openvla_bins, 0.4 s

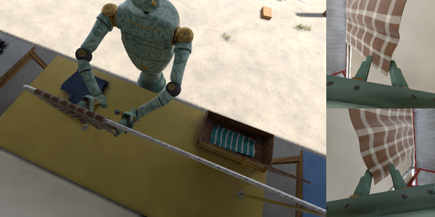R -450 15 753, -21 31 -93, 29 -88 -37, 40. L -223 107 725, -21 31 -93, -30 88 37, 40. Base. Camera 1073, 6 -40 -92

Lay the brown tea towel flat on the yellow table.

128 128 128 129 128 128 70 128 128 128 128 128 128 70 128 128 128
